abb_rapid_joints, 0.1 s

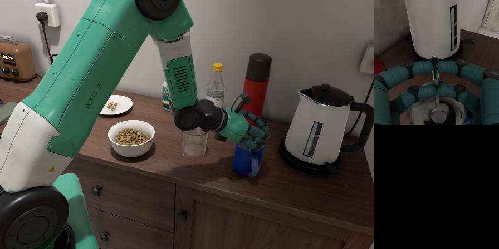R joints -22 38 126 -144 51 -97, 643 116 121, 89 -12 -44, -16 -99 -5, 4, tips 18 -11 131, 18 8 130, -18 9 131, -18 -9 131. Torso joints 735. Camera 139 -381 579, 40 74 -54, 89 -45 4
MoveAbsJ [-22.3,37.9,125.9,-144.1,50.6,-97.3], vmax, fine, tool0;
g_MoveTo 3.7;
Set_thumb [18.4,-11.5,130.9];
Set_index [18.4,8.2,130.0];
Set_middle [-18.4,8.5,130.7];
Set_ring [-18.4,-9.2,130.9];
Set_torso [735.0];

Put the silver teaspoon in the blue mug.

MoveAbsJ [-22.3,38.3,125.9,-144.3,50.9,-97.0], vmax, fine, tool0;
g_MoveTo 0.0;
Set_thumb [18.4,-7.4,128.2];
Set_index [18.4,2.3,126.3];
Set_middle [-18.4,4.4,128.1];
Set_ring [-18.4,-5.2,128.4];
